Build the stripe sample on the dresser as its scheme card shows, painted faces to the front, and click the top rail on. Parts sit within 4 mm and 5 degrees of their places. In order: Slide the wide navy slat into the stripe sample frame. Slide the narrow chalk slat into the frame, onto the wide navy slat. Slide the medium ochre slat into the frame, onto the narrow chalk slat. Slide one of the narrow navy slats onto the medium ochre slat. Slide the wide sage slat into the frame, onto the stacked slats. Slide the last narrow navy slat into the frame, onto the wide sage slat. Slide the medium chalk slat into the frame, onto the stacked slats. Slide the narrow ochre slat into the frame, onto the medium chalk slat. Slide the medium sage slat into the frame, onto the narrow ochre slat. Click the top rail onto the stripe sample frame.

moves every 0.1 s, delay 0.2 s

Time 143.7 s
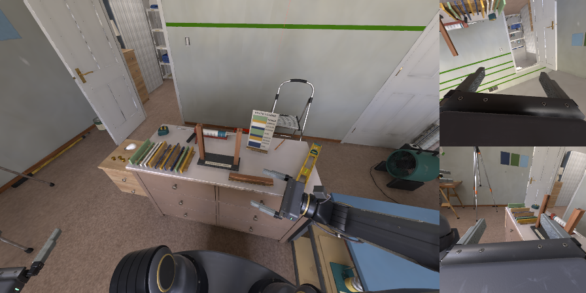C543 R532607319412507548546482587110e588539247 L377605284486507599405469489110e449575190

hold
B504503500
B513511500
B526521500
B536529500
B542533500
B542533500
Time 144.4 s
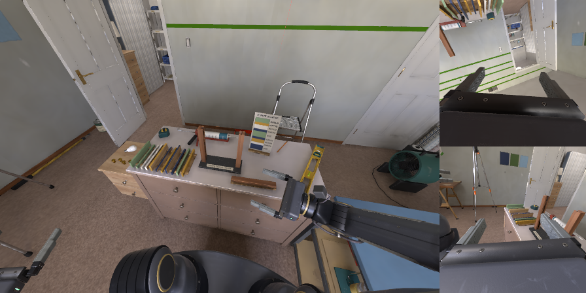C542 R532607320412507548546481587110e588539246 L376605284486507599406469488110e450575189

B538530500
B529523500
B517513500
hold
hold
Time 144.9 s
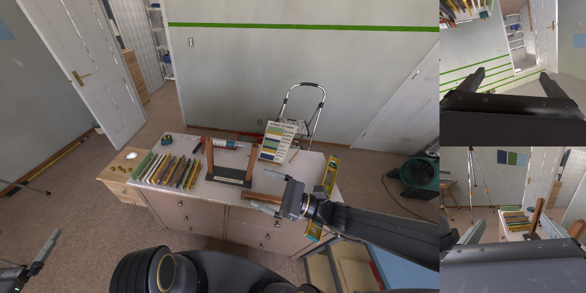C543 R532608319412507548546482587110e588539246 L377606283486507599405469489110e450575188

hold
hold
hold
L500500501
hold
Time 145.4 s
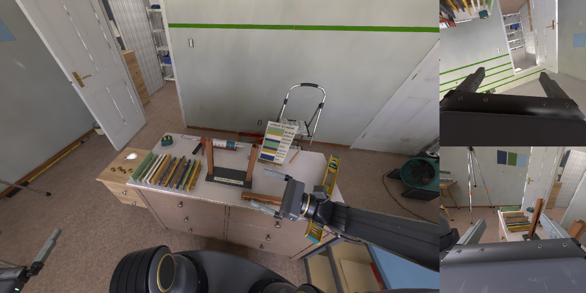C543 R532607319412507548546482587110e588539247 L377605284486507599406469489110e449575190

hold
R507500499 L499499504497501504460
R515500497 L498498510493503509460
R524500496 L496497516487506514460
R529500495 L495496521484508519460
R531500494 L495495527481510524460
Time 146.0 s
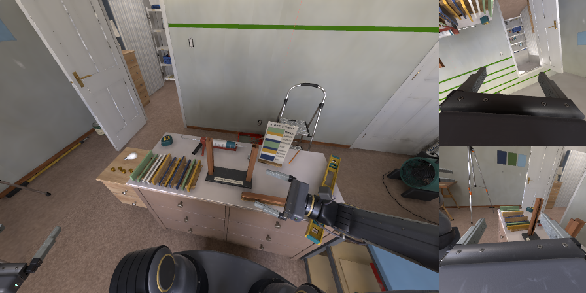C543 R536607318412507548546481587110e588539246 L376605286488513598408461494098e448574191

R529500494 L495495532480512527460
R523500496 L496496537480514528460
R515500497 L497496539480516528466
R507500499 L500497541481517527500
L502498545482519527500
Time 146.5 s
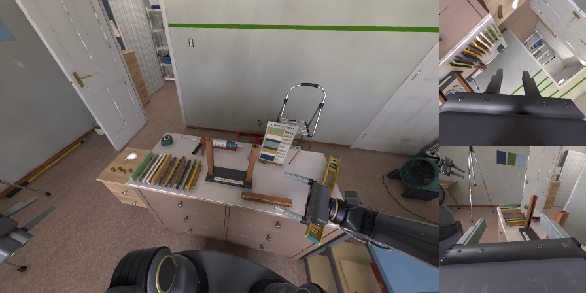C543 R551607315412507548546481587110e588539245 L373603303496544590438428532032e438559204

L505501548484521527500
R500500500 L508502549485522526500
L512504551486523525500
L516507554486524525500
L520510553488525523500
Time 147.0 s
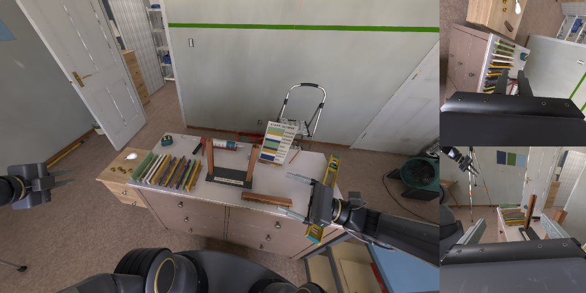C543 R552607315412507548546482587110e588539245 L376603328499569572496428569019e429546226

L523512553489526522500
L525515551490526519500
L528517549491525518500
L532520547492525517500
L533521543493525515500
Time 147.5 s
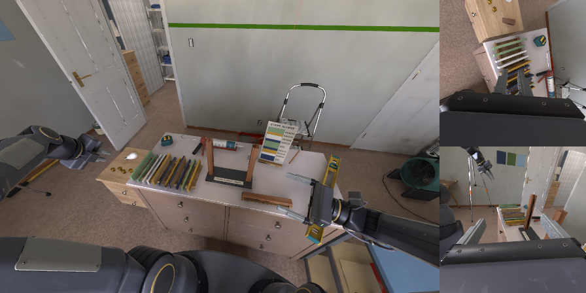C543 R552607315412507548546482587110e588539245 L387610356499583556555454569019e425539255

L536523542494525513500
L538525540494525512500
L540527536495525511500
L541527533496524510500
L543528530497523509500
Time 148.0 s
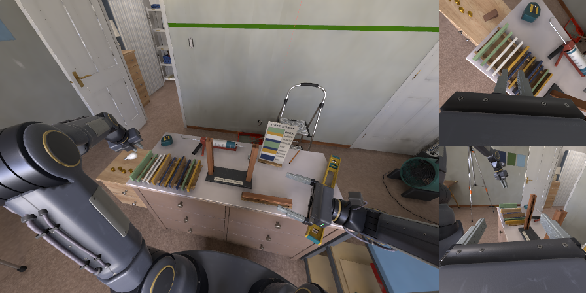C543 R552608315412507548546482587110e588539244 L406623379500589545590481539019e434539284

L545530528497523508500
L546531525497523507500
L546533521497522506500e517517534
L538540516498518504500e514519532
L529546511499514503500
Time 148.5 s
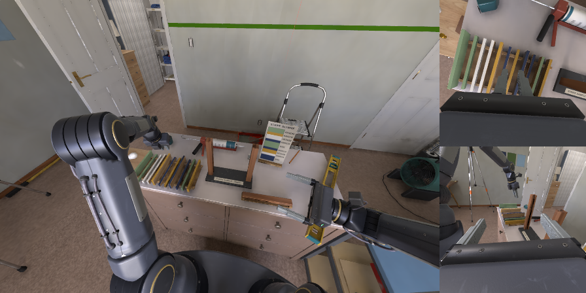C543 R552607315412507548546482587110e588539244 L430639395504592538600497497019e441546304

L514546505500507501500
L506542501500503500500
L500531499
L499520499
L499509499
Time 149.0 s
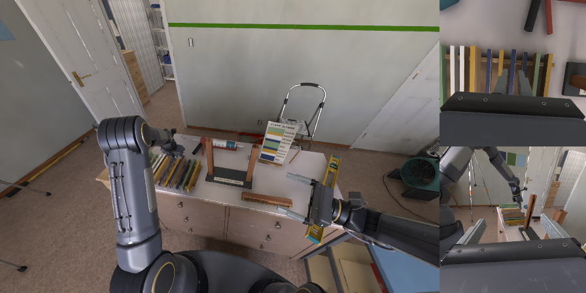C543 R552607315412507548546482587110e588539244 L440663400507593535598500480019e445556319

hold
hold
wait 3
L500498498
hold
R500499498
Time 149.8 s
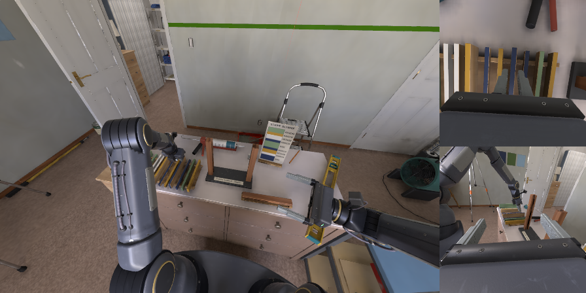C543 R552607315412507548546482587110e588539244 L440666400507593535598500480019e444558322

hold
R500499499
L500500500
L500506501
L501512503
L501518506500499500500
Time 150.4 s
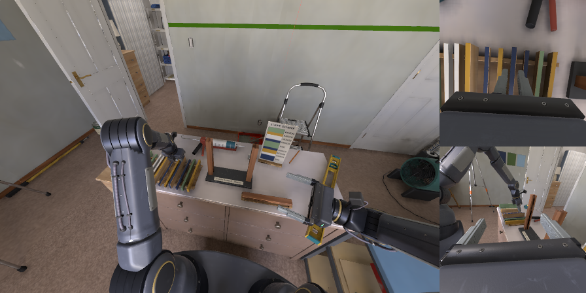C543 R552607315412507548546482587110e588539244 L440666399507593535598500480019e444558322

L501520507
L501518506
L501512504500500500481
L500506501
hold
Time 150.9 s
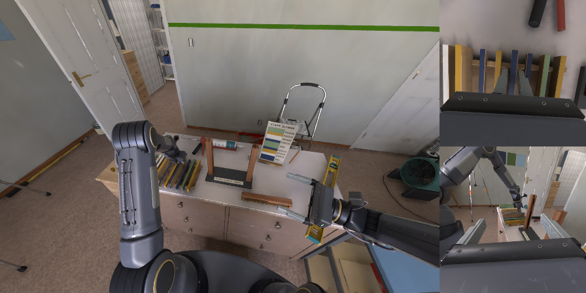C543 R552607315412507548546482587110e588539244 L441675402507593535598500481019e444565327

hold
L500499499
hold
L500498500
L500490500
L500480499
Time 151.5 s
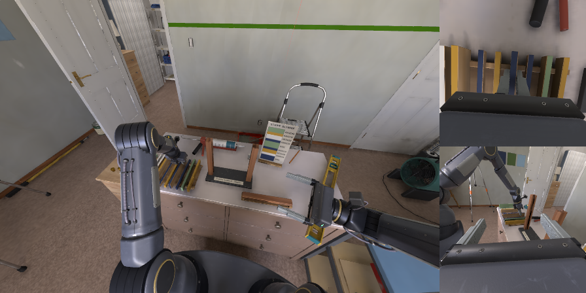C543 R552607315412507548546482587110e588539244 L441677403507594535598500481011e444566328

L500466499
L502456498500498500500
L506447497500492500500
L510441496500486500500
L513438495500482500500
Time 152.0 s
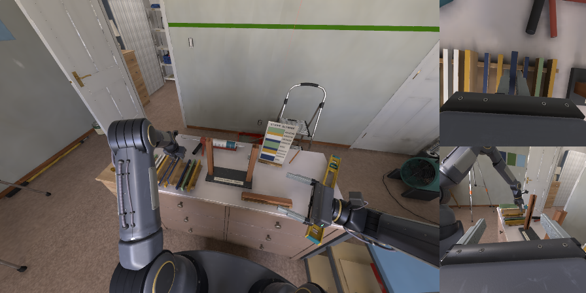C543 R552607314412507548546482587110e588539244 L441664403506593535598500482011e446559323

L514440495500480500500e532480475
L516439495500479500500
L517440494500479500500
L517442494500478500500
L519442493500476500500
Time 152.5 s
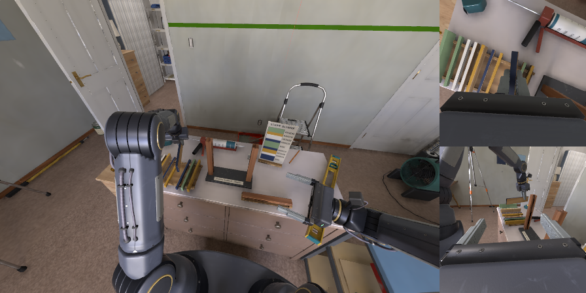C543 R552607315412507548546482587110e588539244 L448632401495593536599500514011e460547309

L524450491499475501500
L529461489499475500500
L533472488500475500500
L536481487500474500500
L540492486500474500500
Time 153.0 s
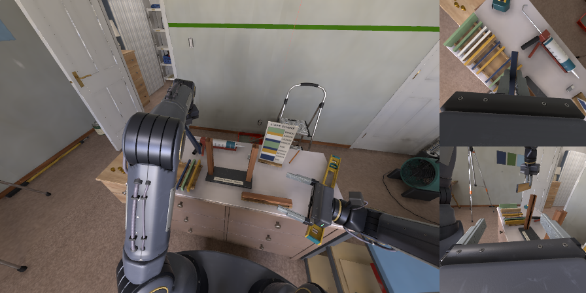C543 R552607315412507548546482587110e588539244 L460605397481594530584500555011e473544301

L543499485500475500500
L545505484500475500500
L544507484500475500500
L539508485500478500500
L532506488500482499500e521518506
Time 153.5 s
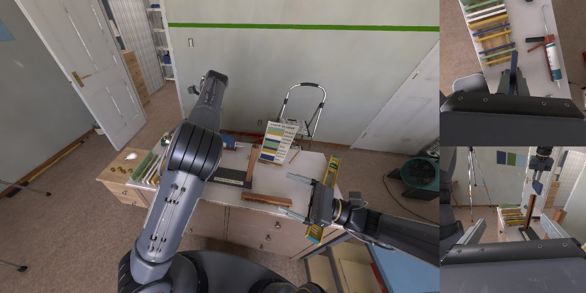C543 R552607315412507548546482587110e588539244 L482601390469593518549500587011e490551302

L523504491500487499500
L515503493500491500500
L506501496
L501500498500498499500
hold
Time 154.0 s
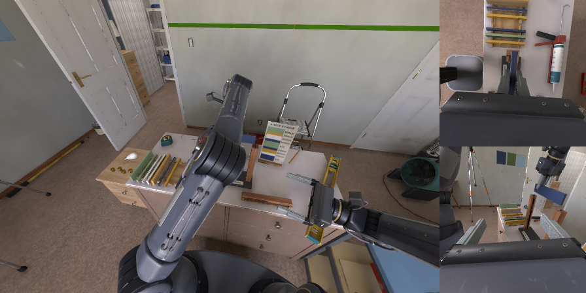C543 R552607315412507548546482587110e587539244 L498604384464593508521500598011e500559304

hold
hold
hold
L498499499
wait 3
L498506499
L498513499500501499500
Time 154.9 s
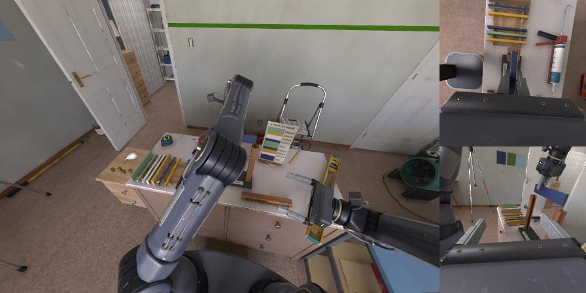C543 R552607315412507548546482587110e588539244 L498604384465593507520500598011e501559304

L499516499
L499515499
L499520499
L499528499
L499538499
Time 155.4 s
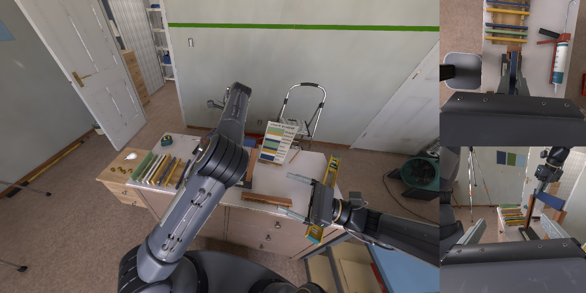C543 R552607315412507548546482587110e588539244 L498612384466594507520500598011e502559303

L499547499
L499553499
L499553499
L499555499e514520508
L499554499
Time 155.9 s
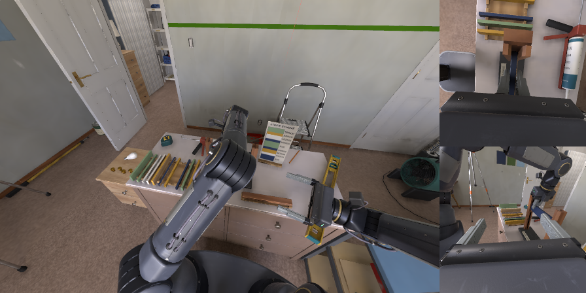C543 R552607315412507548546482587110e588539244 L498635384465594507520500598011e506563304

L499553499
L499552499
L499545499
L499535499
L499524499
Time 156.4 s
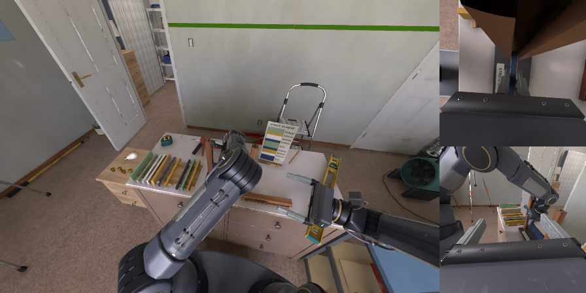C543 R552607315412507548546482587110e588539244 L498665384465594507520500598011e512575309

L499516499500500500510
L499507499500500500508
L499502500
hold
hold
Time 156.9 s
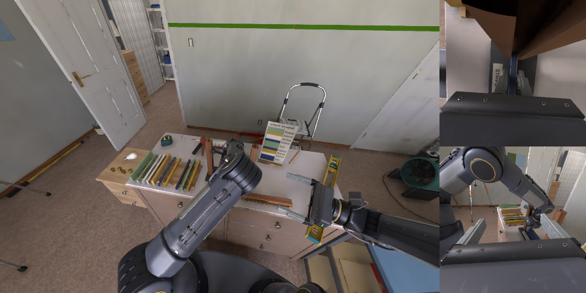C543 R552607314412507548546482587110e588539244 L498675384465593507520500598021e514581311

hold
L499499499
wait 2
L499490499
L499478499
L499464500
L499453499
L499443499
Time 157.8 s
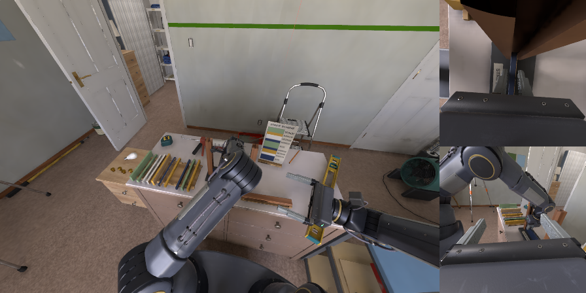C543 R552607315412507548546482587110e588539244 L498671384465594507520500598019e513579311

L499436500e490476488
L499434500e489479489
L499434499e487481492
L498435499e486484495
L497436500500501500500e486486499
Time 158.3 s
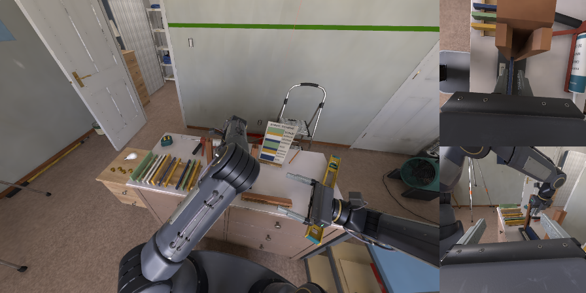C543 R552607315412507548546482587110e588539244 L498640384466594507520500598019e508566304

L489439502500504500500
L478445504500509500500
L461459508499516500500
L447474511499523500500
L440492513500526500500
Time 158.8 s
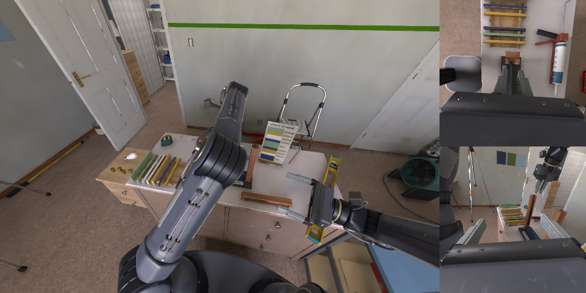C543 R552607315412507548546482587110e587539244 L494607385466594510527500596019e499556302

L440506513500526500500
L443519512499525500500
L444529512500525500500
L448535511500524500500e469495507
L451538510500522500500
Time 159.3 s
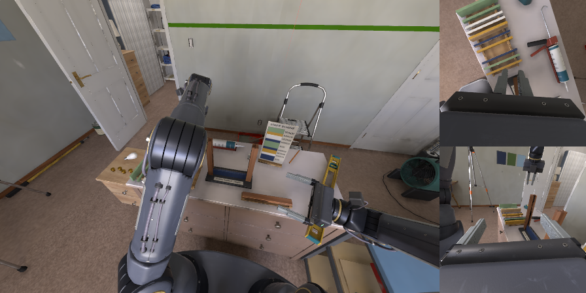C543 R552607315412507548546482587110e588539244 L464605392474594522566501575019e480546301

L453541510500521500500
L454544509500521499500
L455544508500521499500
L455543508500521500500
L455543509500521500500
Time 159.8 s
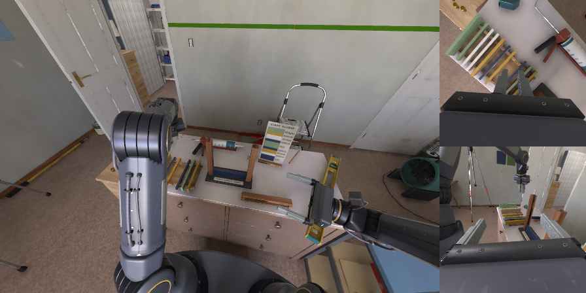C543 R552607315412507548546482587110e588539244 L438626398485594530591501542019e462546307

L455543509500520500500
L455544508500520500500
L457543507500520500500
L460538506500518500500
L466532505500515500500
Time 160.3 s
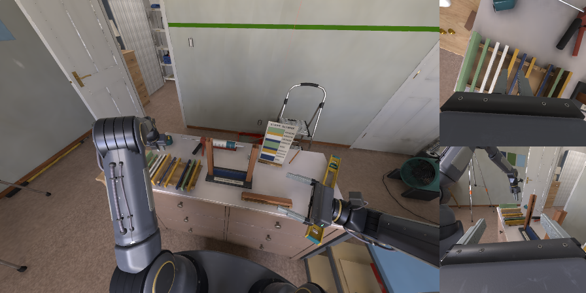C543 R552607315412507548546482587110e588539244 L414650403498595532600501505019e440557319

L476523504501511500500
L485515502501508500500
L493506501500504500500
hold
L500499499
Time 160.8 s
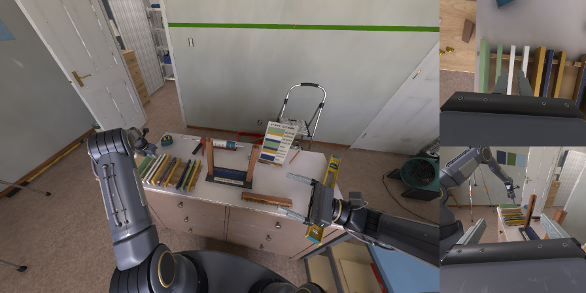C543 R552607315412507548546482587110e588539244 L399666406506595532598500481019e425571326

hold
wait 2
L501499499
L502498499
hold
hold
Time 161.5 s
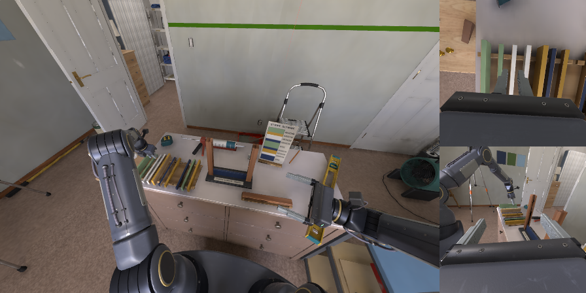C543 R552607315412507548546482587110e588539244 L398667406506595532598500480019e425572326

hold
L501505501
L501512503
L502518505
L502520506501500500500
L502521507
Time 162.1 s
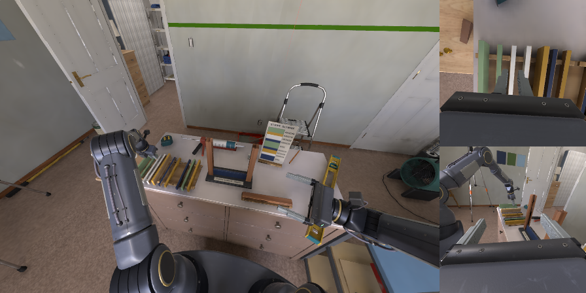C543 R552607315412507548546482587110e588539244 L399670407507595531598500480019e425574327

L501519506
L501515505
L501511503500500500481
L501505501
hold
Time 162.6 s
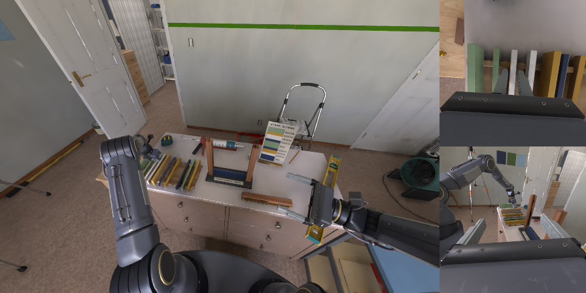C543 R552607315412507548546482587110e588539244 L399680410507595532598500480019e424582332

hold
hold
hold
L500497499
L500489499
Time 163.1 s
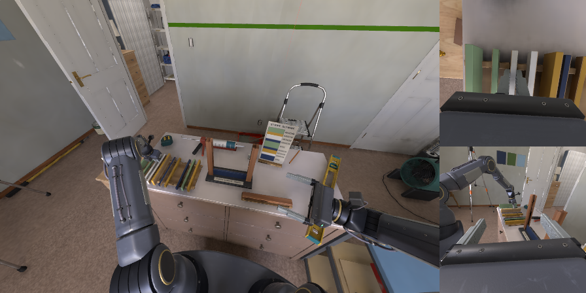C543 R552607315412507548546482587110e588539244 L400681411507595532598500480011e424583332

L500478499e506489497
L501464499
L503452499
L507443497500501500500
L512437496500502500500
